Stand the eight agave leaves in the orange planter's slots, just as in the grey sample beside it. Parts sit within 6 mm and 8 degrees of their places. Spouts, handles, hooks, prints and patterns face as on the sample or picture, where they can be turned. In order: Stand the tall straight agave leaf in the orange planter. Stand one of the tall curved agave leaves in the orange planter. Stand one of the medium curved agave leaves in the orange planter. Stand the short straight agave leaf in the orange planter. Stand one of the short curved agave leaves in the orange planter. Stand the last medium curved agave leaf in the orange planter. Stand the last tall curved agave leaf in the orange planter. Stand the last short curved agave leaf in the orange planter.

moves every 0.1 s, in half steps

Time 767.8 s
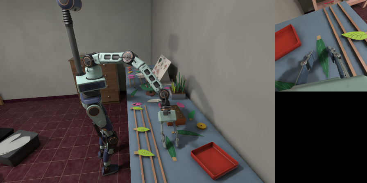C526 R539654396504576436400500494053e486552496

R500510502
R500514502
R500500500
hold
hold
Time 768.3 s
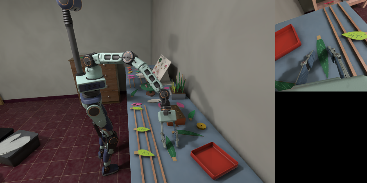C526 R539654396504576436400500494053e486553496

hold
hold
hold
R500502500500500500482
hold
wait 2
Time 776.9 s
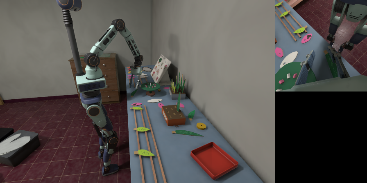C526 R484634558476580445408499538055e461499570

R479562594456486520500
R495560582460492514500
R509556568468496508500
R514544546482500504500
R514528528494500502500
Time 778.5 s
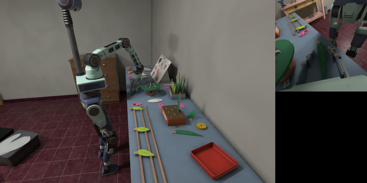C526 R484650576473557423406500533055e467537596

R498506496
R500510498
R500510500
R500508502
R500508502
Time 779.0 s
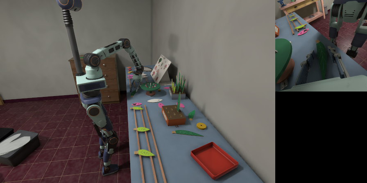C526 R484653576473557423406500533055e467539596

R500510500
R500510500
R500508500
R500500500
hold
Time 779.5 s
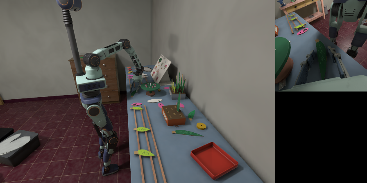C526 R484654576473557423406500533055e468540597

hold
hold
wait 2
R500500500500500500478
hold
hold
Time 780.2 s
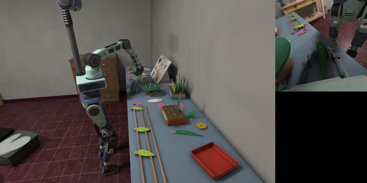C526 R484654576473557423406500533044e468540597

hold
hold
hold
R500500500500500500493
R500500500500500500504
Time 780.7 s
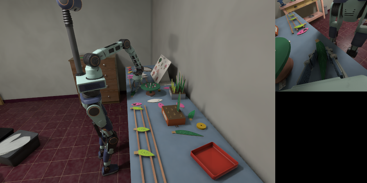C526 R484654576473557423406500533037e468540597

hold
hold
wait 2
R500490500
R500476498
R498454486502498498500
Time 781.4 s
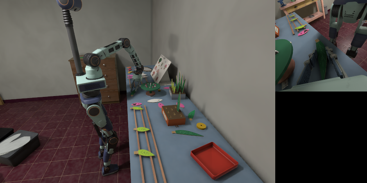C526 R484650575473558423406500533037e467538596

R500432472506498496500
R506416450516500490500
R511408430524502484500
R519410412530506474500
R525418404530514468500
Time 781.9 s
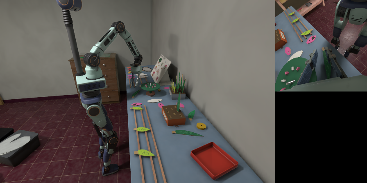C526 R487627557483576437407510536032e459503579

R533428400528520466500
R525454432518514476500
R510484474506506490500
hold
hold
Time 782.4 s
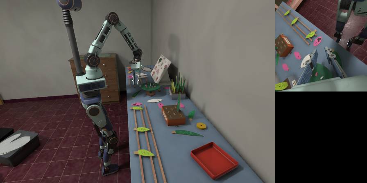C526 R492619546490585448413518546032e450488563

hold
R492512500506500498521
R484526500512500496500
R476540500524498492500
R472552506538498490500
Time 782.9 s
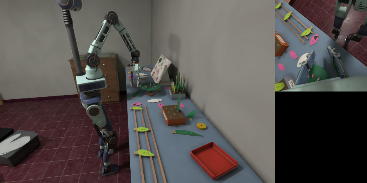C526 R488626546494591460413515547053e449486561

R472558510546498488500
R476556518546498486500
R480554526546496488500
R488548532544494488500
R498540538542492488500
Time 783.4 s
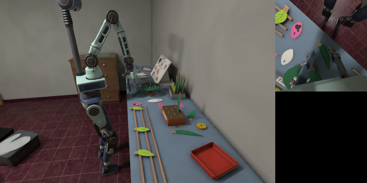C526 R482641553507600501413505549053e453485546

R506532542540490488500
R516526540538488490500
R520520536534490490500
R522514530524494492500
R516510522512496496500
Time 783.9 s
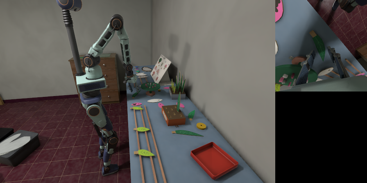C526 R486646562514594529410500543053e465494522

R510506512
R504502504502500500500
hold
hold
hold
R500504500
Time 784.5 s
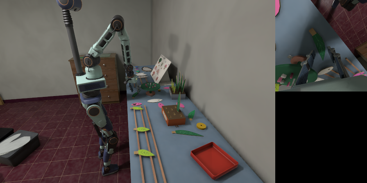C526 R487647563514594531409500542053e466496520

R498508500502502500500
R500510500
R500512500
R500512500
R500510500
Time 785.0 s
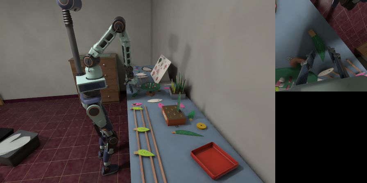C526 R487650563515594532410500543053e469499520

R500510500
R500510500
R500510500
R500512500
R500512500
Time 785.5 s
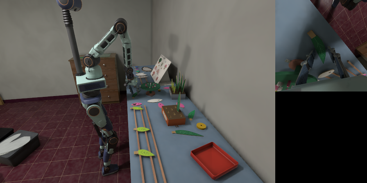C526 R487653563515594532410500543053e471501521

R500510500
R500500500500500500480
hold
hold
hold
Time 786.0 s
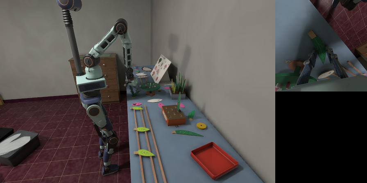C526 R487653563514594532410499543039e472502521

hold
hold
R500492500500500500493
R500478500
R496452506498500500504
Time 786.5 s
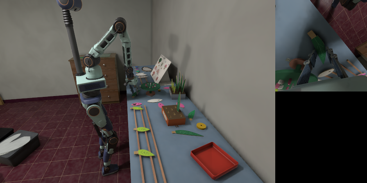C526 R487649563514594531410499543038e470500521

R490428514496500502500
R486408512492500504500
R488398498488500506500
R492410468486500506500
R500430440486502506500
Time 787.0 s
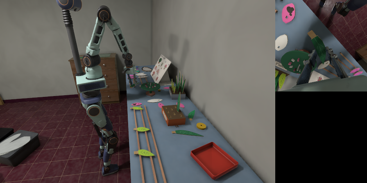C526 R484625561511597521410501543038e445481520

R505452412488508506500
R509472392488518504500
R511490384490538504500
R513500380492556504500
R511510380492564502500
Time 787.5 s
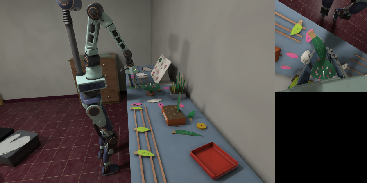C526 R487620531512599509429502570038e432477514

R511518380492566500500
R511524384494566496500
R511530384496566492500
R509538386498566488500
R509544386498566484500
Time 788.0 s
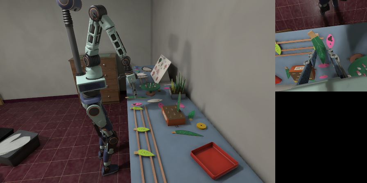C526 R490629500520598497484506598038e437480510

R509552392500564482500
R509558398504562480500
R507562410504554480500
R507562428504542484500
R506548454502524490500
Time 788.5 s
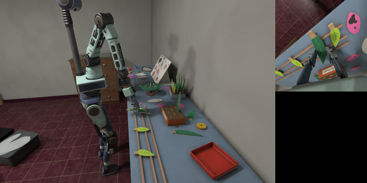C526 R492645476531594489532501595038e449492495

R504534474500510496500
R502516490
hold
hold
R498502500500500498500
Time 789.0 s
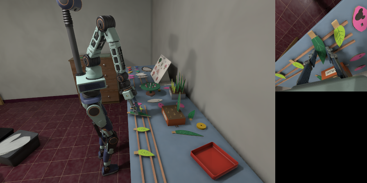C526 R492648474532594488534501594038e451496492

R498506500502500498500
R498516500
R500522500500500500514
R500516500
hold
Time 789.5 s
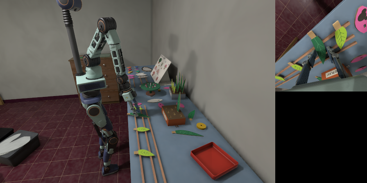C526 R492651475533594488534500594051e453499490

hold
hold
hold
R502498500504500508500
R502494500508500518500
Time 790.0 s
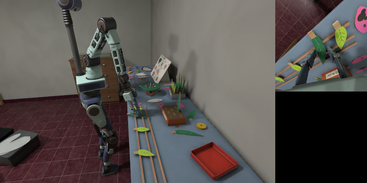C526 R492651474529595490534500594052e453499490

R506492498512500532500
R506492496516502546500
R508494498520502552500
R508496498520500554500
R506498498520500554500
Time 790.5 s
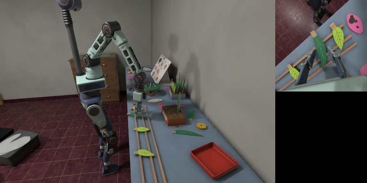C526 R494649473485599506535499594052e459504490

R506500498520500554500
R506502498520500556500
R506504500518500554500
R504504500516500550500
R502504498514500544500
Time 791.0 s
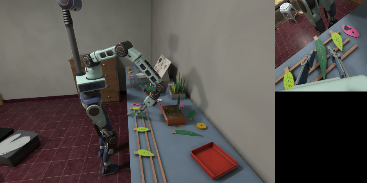C526 R496650473440577523536500593052e477535487

R500504498512500530500
R498502500508500518500
R498500500502500510500
hold
hold
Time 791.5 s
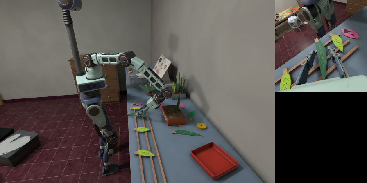C526 R496650473431568526536500593052e481551487

hold
hold
R502500498500500498500
R502502496500498498500
R502508498
R502514500
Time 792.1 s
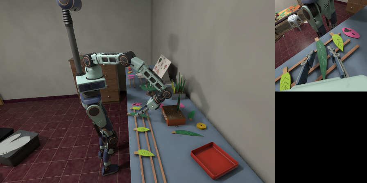C526 R497651472432568526535500594052e481551487

R500510500
hold
R500500500500500500480
hold
hold
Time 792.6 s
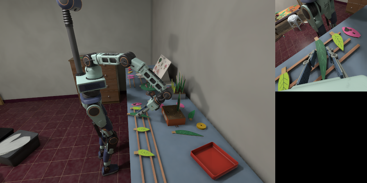C526 R497652472431568526535500594038e481553487

hold
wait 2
R500500498500500500493
R500500500500500500504
R500500500
hold
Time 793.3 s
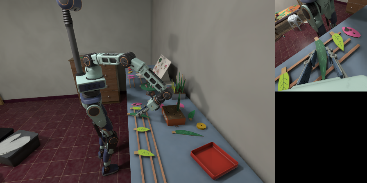C526 R497652472431568526535500594037e481553487

hold
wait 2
R500490500
R502476500500500498500
R508446496502502488500
R516420490504502476500
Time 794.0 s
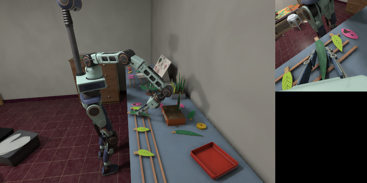C526 R498646472434570526535498594037e480546487

R532406482508500460500
R544410476510500450500
R558418468510500446500e428408471
R566432463508498444500
R576442457506498442500
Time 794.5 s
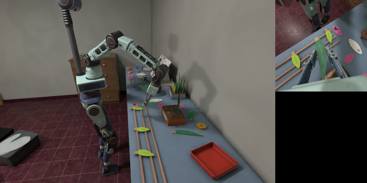C526 R511623464472591532528476593037e463518481

R578454457506498444500
R586464455504498444500
R590474457500498444500
R594482459498498442500
R596492461498498440500
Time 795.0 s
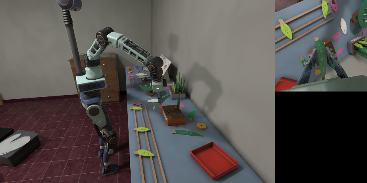C526 R535614453521592533510464593037e452514473

R596502465498498440500
R596510471496500442500
R590516479496502450500
R580522487496504458500
R560520494498504474500
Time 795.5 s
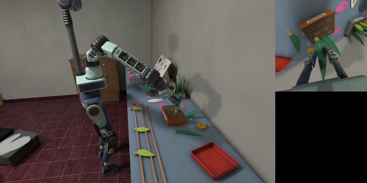C526 R559616446561573530492467594037e446527462

R536516500500502488500
R518510502
hold
hold
hold
hold
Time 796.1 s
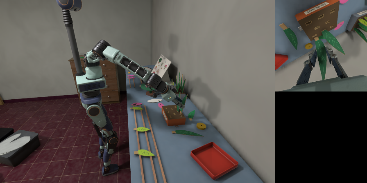C526 R564618446566570530492468594037e447531461

R500510502500502500500
R500518502500504500500
R498520502
R498514500
R500516500
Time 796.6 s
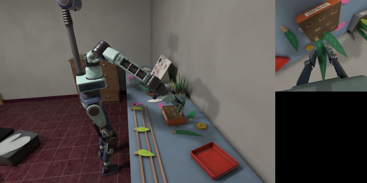C526 R564622446566569528493468594037e447532460

R500518500
R500520502502500500500
R500520502
R500518502
R500516502
